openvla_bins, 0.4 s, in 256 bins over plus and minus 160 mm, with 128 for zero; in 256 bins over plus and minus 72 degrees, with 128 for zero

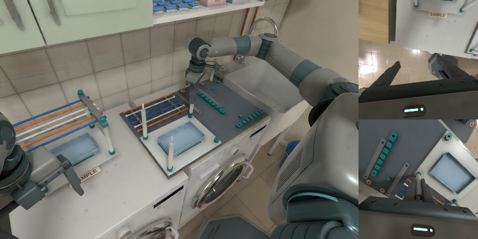R 66 -98 960, -6 71 70, -41 62 -67, 17. L -286 209 433, -7 71 70, 57 -54 61, 128. Base. Camera 736, 7 -71 -70

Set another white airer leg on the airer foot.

129 128 129 128 128 128 24 128 128 128 128 128 128 255 128 128 128
